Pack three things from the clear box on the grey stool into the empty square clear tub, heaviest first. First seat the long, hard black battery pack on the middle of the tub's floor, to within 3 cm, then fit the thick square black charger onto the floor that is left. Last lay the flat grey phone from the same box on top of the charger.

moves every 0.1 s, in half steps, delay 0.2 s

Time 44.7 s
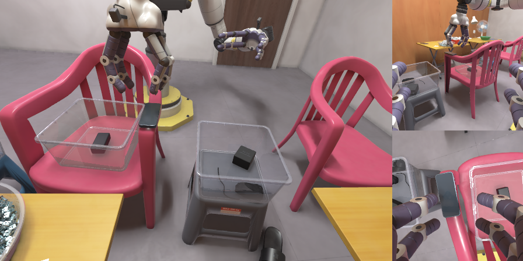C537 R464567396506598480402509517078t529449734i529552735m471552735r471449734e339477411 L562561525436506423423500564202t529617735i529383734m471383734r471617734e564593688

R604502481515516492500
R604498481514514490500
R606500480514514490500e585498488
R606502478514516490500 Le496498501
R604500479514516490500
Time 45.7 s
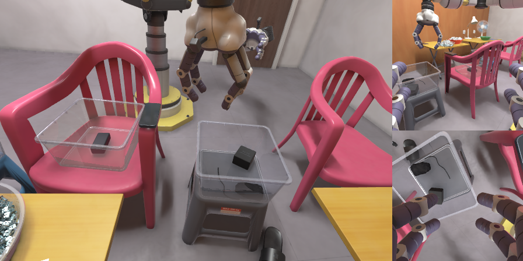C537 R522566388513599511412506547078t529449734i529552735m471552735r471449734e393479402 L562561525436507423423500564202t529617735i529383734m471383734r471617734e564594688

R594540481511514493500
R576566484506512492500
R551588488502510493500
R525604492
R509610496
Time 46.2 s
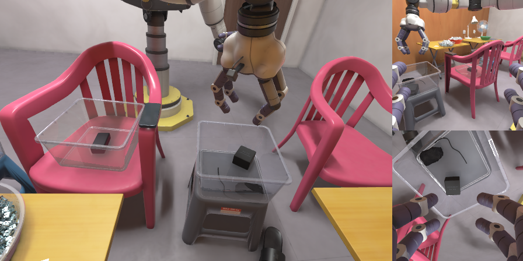C537 R546576385518596522418502558078t529449734i529552735m471552735r471449734e419486406 L562561525436507423423500564202t529617735i529383734m471383734r471617734e564594688

R502606500e497544505
R503600503e499540506
R505588505
R506572507
R505548505
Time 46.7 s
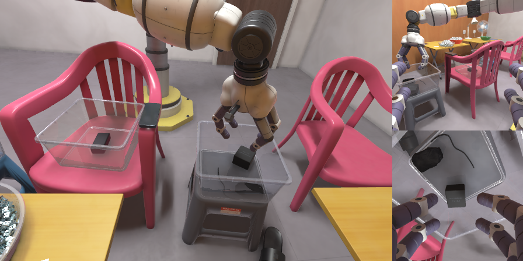C537 R550603385520596522420503559078t529449734i529552735m471552735r471449734e425499410 L562561525436507423423500564202t529617735i529383734m471383734r471617734e564593688

R503530503
R500516500
hold
hold
hold
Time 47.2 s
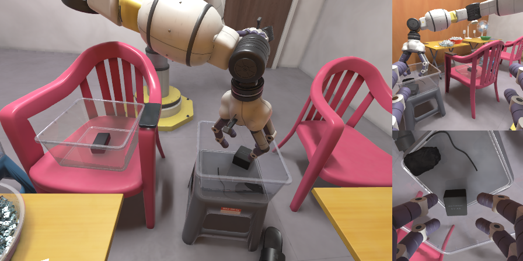C537 R551613386520596521420504559078t529449734i529552735m471552735r471449734e427505411 L562561525436507423423500564202t529617735i529383734m471383734r471617734e564593688

R502514501500502500500
R507530504502504500500
R512550507502504500500
R514560509501506498500
R515566511500508498500
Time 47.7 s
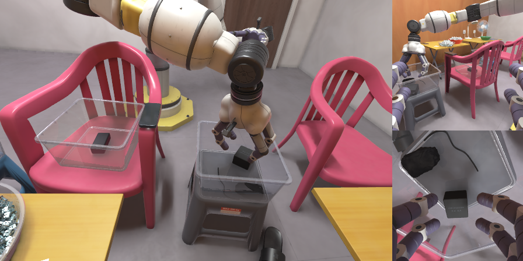C537 R552617387521595521421504561078t529449734i529552735m471552735r471449734e428507412 L562561525436507423423500564202t529617735i529383734m471383734r471617734e564593688

R515568511500506498500
R513560513500504498500
R510548508
R507528504
R505516503
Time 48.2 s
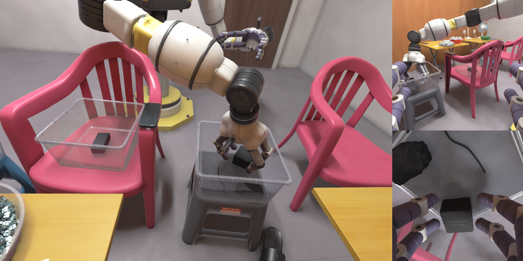C537 R555634390522595522424503564078t529449734i529552735m471552735r471449734e434516417 L562561525436507423423500564202t529617735i529383734m471383734r471617734e564593688

hold
hold
hold
hold
Rt500505500i500495500m500495500r500505500
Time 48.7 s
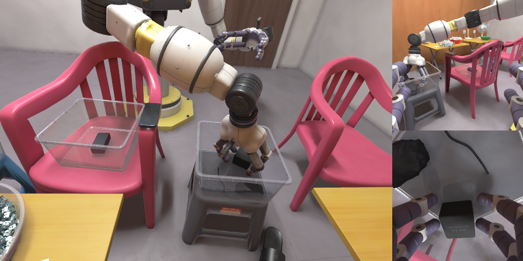C537 R556637390523595521424504565078t529449734i529552735m471552735r471449734e435519418 L562561525436507423423500564202t529617735i529383734m471383734r471617734e564593688

hold
Rt500505500i500495500m500495500r500505500
Rt500505500i500495500m500499500r500505500
Rt500501500i500499500m500498500r500501500
Rt500505499i500492498m500490498r500509498
Rt500511497i500483495m500480495r500518495
Rt500515496i500477494m500473493r500525493
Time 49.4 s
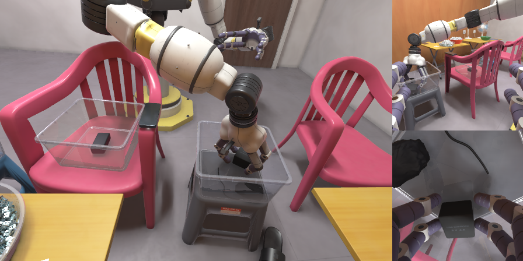C537 R556637390523595521424504565064t529456734i529545735m471548735r471454735e435519418 L562561525436507423423500564202t529617735i529383734m471383734r471617734e564593688

Rt500510497i500485496m500477494r500523494
Rt500491503i500512504m500496500r500503501
Rt500488504r500504501
Rm500495500
Rr500506500
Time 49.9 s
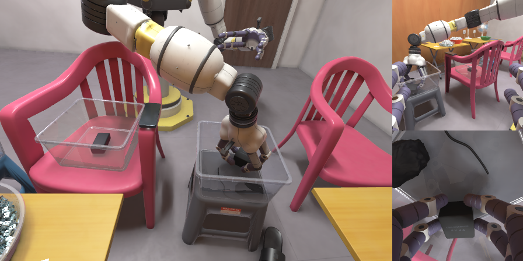C537 R556637390523595521424504565034t529467732i529527730m471546734r471454734e435519418 L562561525436507423423500564202t529617735i529383734m471383734r471617734e564593688

Rm500493499r500507499
Rm500492499
Rm500491499r500507499
R498498500m500490499r500508499
R498492499m500489498
R495476495r500509498
R494458491m500489497r500510497
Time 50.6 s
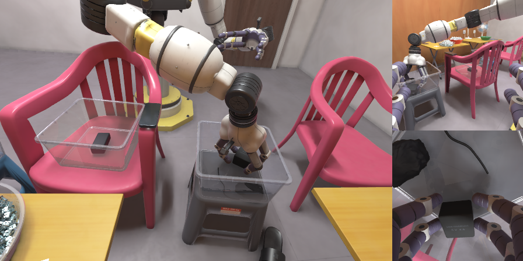C537 R556636390523595521424504565058t529458735i529542734m471546736r471454736e435518417 L562561525436507423423500564202t529617735i529383734m471383734r471617734e564593688

R489440488m500488497r500511497
R487434487r500512497
R485438487m500487497
R489450490r500513497
R492470494m500486497r500514497
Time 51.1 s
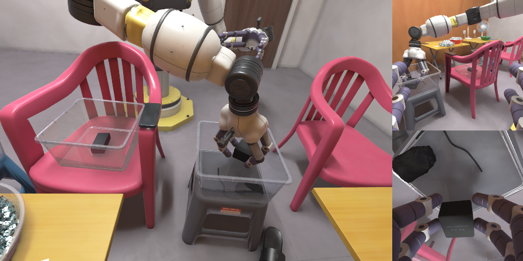C537 R553624387523595520424505565059t529458735i529542734m471545735r471454735e429512414 L562561525436506423423500564202t529617735i529383734m471383734r471617734e564593688

R498488499
Rm500485496r500515496
Rr500516496
R500498500m500484496
R500492498r500517496
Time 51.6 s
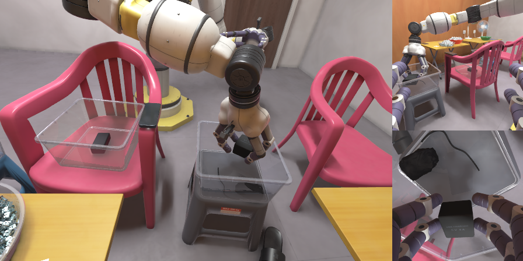C537 R552618386523595521424504565059t529458735i529542734m471545735r471454735e427509412 L562561525436507423423500564202t529617735i529383734m471383734r471617734e564593688

R495472495m500483495
R489448490r500518496
R486426485m500482495e478458487
R484414485r500519495e478450485
R487398487m500481495
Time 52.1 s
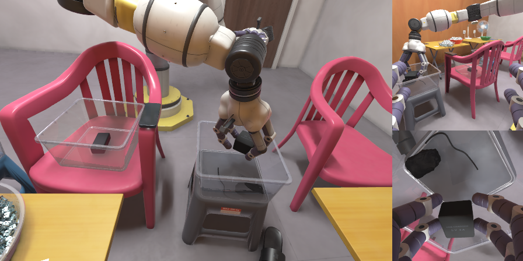C537 R551611385523595520424505565059t529458735i529542734m471545735r471454735e425506411 L562561525436506423423500564202t529617735i529383734m471383734r471617734e564593688

R489392490r500520495
R495390495m500480495r500520495
R490390500502502501500r500521495
R470396505502506501500m500479495
R447410509502514501500r500522495
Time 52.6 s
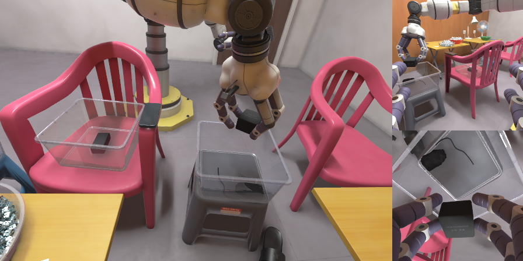C537 R548584382524595520424505565059t529458735i529542734m471545735r471455735e419493407 L562561525436506423423500564202t529617735i529383734m471383734r471617734e564593688

R418436511502522501500m500478495
R402462513502526501500m500478494r500523494
R393482516504528501500m500477494e374482491
R389492519504528501500r500524494
R387496519504530501500m500476494
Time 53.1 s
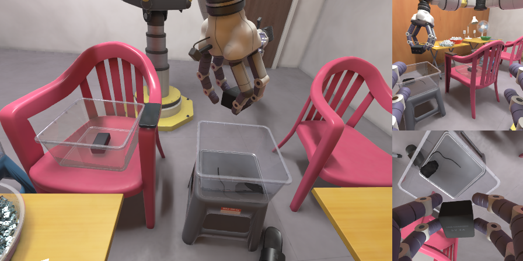C537 R529566385526596513438506578059t529458735i529542734m471545735r471455735e396482403 L562561525436506423423500564202t529617735i529383734m471383734r471617734e563593688

R387502517505530503500
R387502517507530502500m500475493r500525494
R387500517507530502500
R387500517505532503500m500474493r500526493
R387500519503532503500
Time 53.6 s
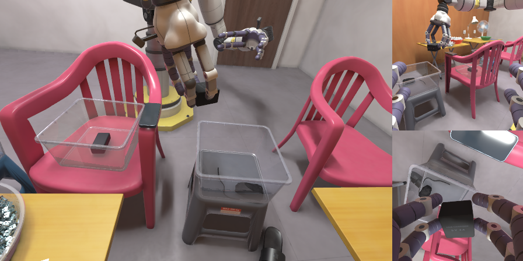C537 R500565390530595506463506593059t529458735i529542734m471545735r471455735e362480404 L562561525437507423423500564202t529617735i529383734m471383734r471617734e563593688

R391500518503530503500m500473493r500527493
R391500518505530503500
R389500517505532503500
R387500517503532503500m500472492r500528493
R391502518503530503500m500471492
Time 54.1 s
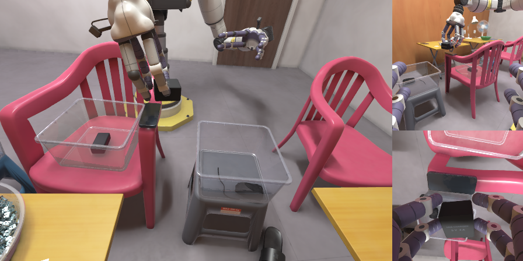C537 R471565394530595497493505600059t529458735i529542734m471545735r471455735e332481414 L562561525437507423423500564202t529617735i529383734m471383734r471617734e563593688

R391504518503530503500
R391508518503530503500m500470492r500529492
R393518516503530503500e416506568
R401536516503526503500r500530492e425510565
R416560512503522503500m500469491e441510555 Le504506499
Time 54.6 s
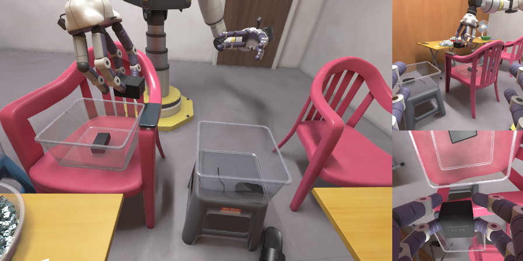C537 R442566399527596489522505597059t529458735i529542734m471545735r471455735e306482430 L562561525437507423423500564202t529617735i529383734m471383734r471617734e563593688

R445582509502516501500e466504531
R472598505m500468491r500531492e491500506
R488610501500502502500e510502489
R495606497m500467491r500531491e520504481
R497602497r500532491e524506480
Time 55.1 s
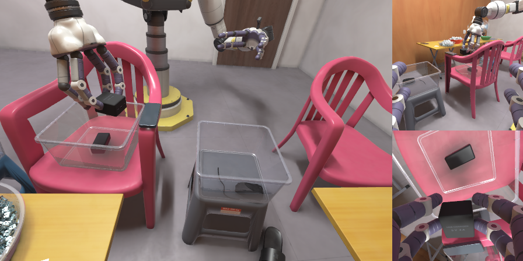C537 R426587401525596486536504593059t529458735i529542734m471545735r471455735e293483442 L562561525436507423423500564202t529617735i529383734m471383734r471617734e564593688

R497596495m500466490
R499582494
R499562494r500533490
R499542496m500465490
R499528496r500534490
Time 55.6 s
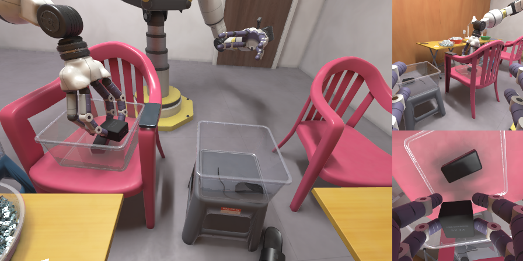C537 R425612399524596486536504593059t529458735i529542734m471545735r471455735e299485437 L562561525436507423423500564202t529617735i529383734m471383734r471617734e564593688

R500512498m500464489
hold
Rr500535489
Rm500463489
R500500500
R500512498m500463488r500536489
